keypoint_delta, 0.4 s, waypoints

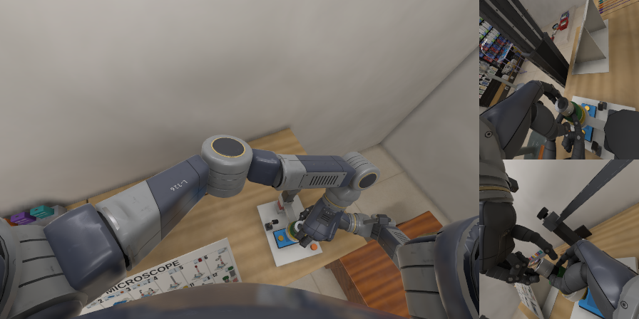R 199 672 148, -89 7 -45, -45 -4 89, 9, tips 18 29 124, 15 63 125, 6 43 69, -10 41 61, -22 40 55. L 190 639 137, 0 100 7, 51 -6 86, 49, tips 15 -15 124, 23 -80 125, 6 -78 125, -10 -40 64, -22 -39 58. Base. Head 0 60. Camera 854, 0 87 49, 100 0 0

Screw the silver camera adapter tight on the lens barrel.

R497502499497501507505502492t498503499i500496500m500500500r500500500l500499500 L499500500444500502554500499t500500500i500502500m500501500r500500501l500500501 B500500500 E500500
